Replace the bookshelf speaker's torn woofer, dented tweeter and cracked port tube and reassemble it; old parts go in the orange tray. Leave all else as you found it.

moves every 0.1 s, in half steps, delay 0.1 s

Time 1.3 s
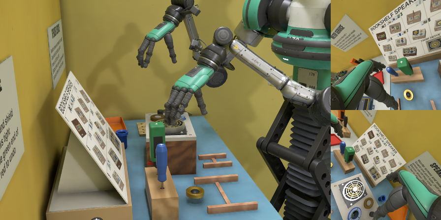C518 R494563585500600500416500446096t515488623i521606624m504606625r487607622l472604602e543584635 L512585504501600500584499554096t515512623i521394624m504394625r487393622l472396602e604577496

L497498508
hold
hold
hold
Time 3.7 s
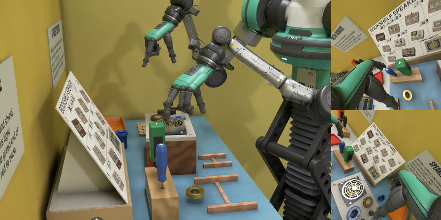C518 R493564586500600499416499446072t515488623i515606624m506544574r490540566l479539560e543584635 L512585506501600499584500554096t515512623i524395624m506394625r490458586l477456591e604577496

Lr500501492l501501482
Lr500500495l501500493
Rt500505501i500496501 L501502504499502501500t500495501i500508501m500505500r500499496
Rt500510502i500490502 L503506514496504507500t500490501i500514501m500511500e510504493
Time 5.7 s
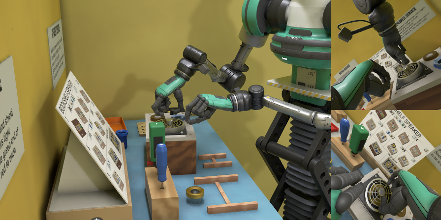C518 R500607567500600500408500460021t516521606i517572608m506544574r490540566l479539560e562592643 L518607552432572489571569511001t516460622i523445624m506445624r490460565l479460559e632593502

R500506500 L500504503500502503500t499505502i501496501m500496502r500500501l500501501
hold
Ll500500502
hold
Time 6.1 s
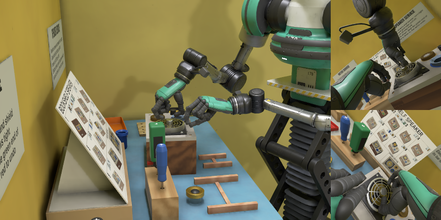C518 R500608567500600500408500460022t516521606i517573608m506544574r490541566l479539560e563593643 L518608553430571490570570510008t515464624i524441625m506441625r490460566l479461560e632593502

hold
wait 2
R499506501 L500508500e496500499
R499512501499502501500 L500516503499498501500e497500500
R500516503 L501520501
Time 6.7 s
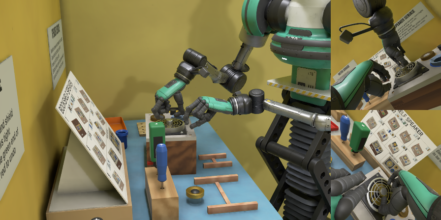C518 R500609567500600500408500460022t516521606i517573608m506544574r490541566l479539560e563593643 L517609553430571490570570510010t515465624i524441625m506440626r490460566l479461560e632593502

R501514501 L501518501
R500514500 L500520500
R499514499 L500520500
hold
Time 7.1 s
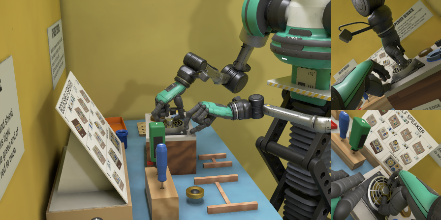C518 R500612567500600499408499461022t516521606i517573608m506544574r490541566l478539560e565593644 L518613553430570489570571510009t515465624i524441625m506440626r490460566l479461560e632593503

hold
L499504499t500504501
Lt500505501
Rt500503500i500497500
Rt501508500i501492500 Lt500506501
Rt501509500i501493500 Lt500507502
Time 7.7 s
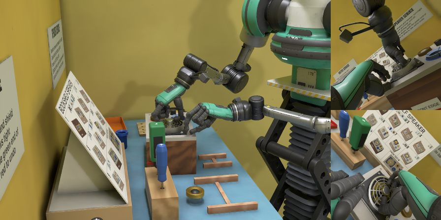C518 R500613567499600499408499461018t517524606i517570607m506544574r490541566l479539560e565593645 L518613553430570489570571510007t515463623i524441625m506440626r490460566l479461560e633594503

Rt501505498i501496498m500500499r500500499l500500499
Rt501511495i502490495m500500497r500500497l501500497 Lt500508502
R500500500t502518491i503484491 Lt500508502
Rt502519491i503485492m500500497r500500497l501501497
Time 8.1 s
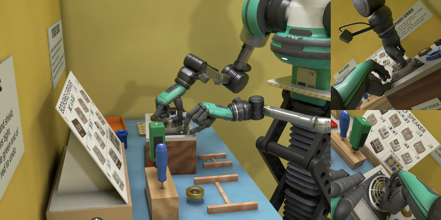C518 R500613567500600499408499461010t517529605i518564605m506544572r490541564l479539558e566593645 L518613553430570489570571510007t515463624i524441625m506440626r490460566l479461560e633594503

Rt502521490i503482491m500500497r500500497l501500497 Lt500509502
Rt502521489i503481490m500500497l500500498
Rm500500497r500500497l500500498 Lt500510502
Rt501521488m500500497l500500498
